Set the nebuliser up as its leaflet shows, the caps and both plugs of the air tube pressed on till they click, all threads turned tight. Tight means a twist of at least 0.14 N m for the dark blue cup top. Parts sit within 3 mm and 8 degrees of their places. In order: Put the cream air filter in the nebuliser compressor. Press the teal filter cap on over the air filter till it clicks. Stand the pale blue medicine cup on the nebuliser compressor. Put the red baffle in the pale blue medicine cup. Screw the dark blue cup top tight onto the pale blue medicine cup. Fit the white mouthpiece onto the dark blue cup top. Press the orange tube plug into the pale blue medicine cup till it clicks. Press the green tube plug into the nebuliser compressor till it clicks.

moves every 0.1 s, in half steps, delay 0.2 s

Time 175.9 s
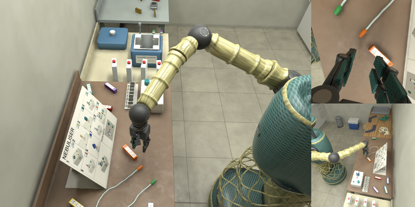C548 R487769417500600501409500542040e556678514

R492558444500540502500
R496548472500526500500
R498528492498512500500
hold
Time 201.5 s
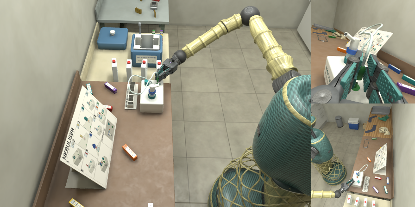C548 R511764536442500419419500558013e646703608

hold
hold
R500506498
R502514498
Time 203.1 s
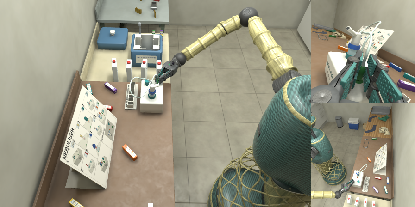C548 R512768536442499419419500558013e644705608

R498532500
R498532500
R498538500
hold
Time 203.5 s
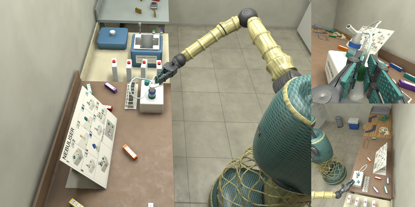C548 R512770536442498419419499558013e643706608

hold
R500530502
hold
R500528502
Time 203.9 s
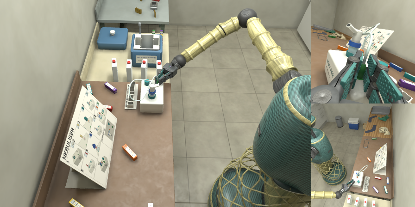C548 R511771536441497419419500559013e642707608

R500518502
R500506502
R500498502
R500492502
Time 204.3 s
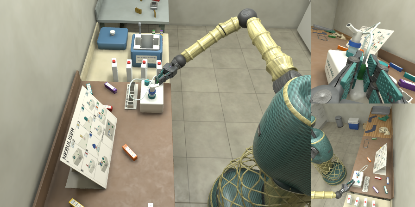C548 R511771536442498419419500558013e643706608

hold
hold
hold
hold
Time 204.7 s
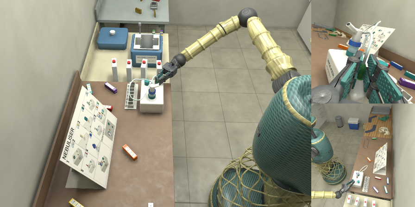C548 R511771536442501419419500558013e643705608

R502494500
R502496500500500502515
hold
R502498500
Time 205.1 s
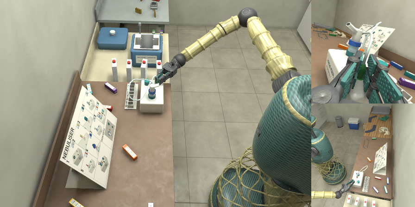C548 R511771536442501419419500558013e643705608

hold
hold
hold
hold
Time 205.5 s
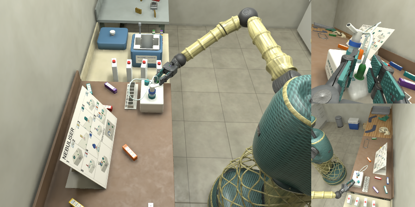C548 R512771536442500419419500558028e644705608

R510498514
R522496530500500500504
R532490542
R534484544500500500513
R536468542
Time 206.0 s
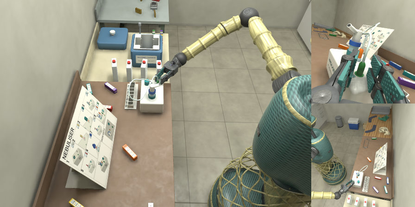C548 R515770541442500419419500558032e650706609

R536458538500498500506
R530462530
R518472520
R508486508
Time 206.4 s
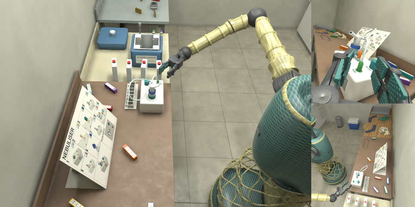C548 R523763550442500419419500558049e663706611

hold
hold
hold
hold
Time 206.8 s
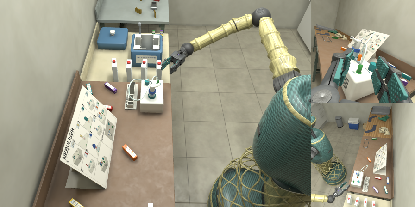C548 R524761552442500418418500558049e665707611

hold
hold
hold
hold
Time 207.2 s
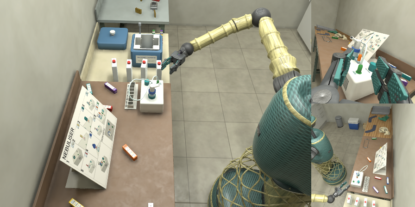C548 R524761552442500418418500558050e665707611

hold
hold
hold
hold
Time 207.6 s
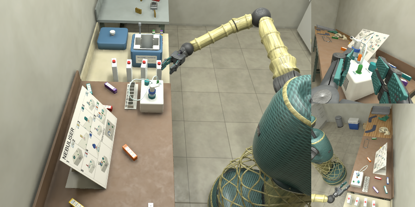C548 R524761552442500418418500558050e665707611

done
